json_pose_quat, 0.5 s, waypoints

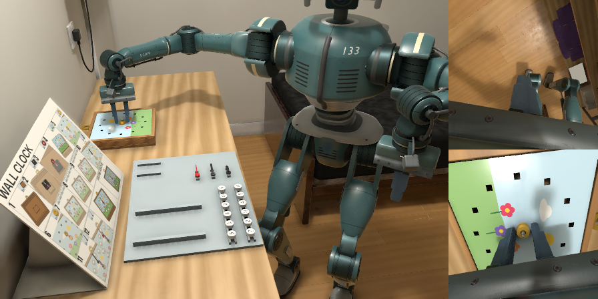R 271 -652 54, 0 -1 -100, 70 -72 1, 27. L 421 260 148, -1 0 -100, -8 -100 0, 0. Base. Camera 1197 288 690, -74 -43 -52, -48 87 -3
{"right": {"position": [0.271, -0.652, 0.054], "rotation": [0.004, 0.927, 0.376, 0.001], "gripper": 0.027}, "left": {"position": [0.421, 0.260, 0.148], "rotation": [0.001, 0.999, -0.040, -0.004], "gripper": 0.000}, "base": [0.000, 0.000, 0.000]}

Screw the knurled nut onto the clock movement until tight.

{"right": {"rotation": [0.004, 0.578, 0.816, 0.001]}}
